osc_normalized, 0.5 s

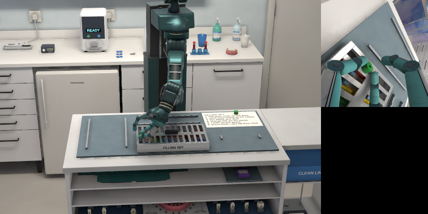R 598 -340 77, -26 -68 -69, -93 -2 36, 34, tips 0 -25 153, 22 12 152, -22 13 153. Base. Camera 2624 -856 1139, -87 26 -41, 29 96 0

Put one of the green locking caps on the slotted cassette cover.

[0.002, -0.001, -0.032, 0.013, -0.003, -0.001, 0.55, 0.000, 0.000, 0.000, 0.000, 0.000, 0.000, 0.000, 0.000, 0.000, 0.000, 0.000, 0.000]
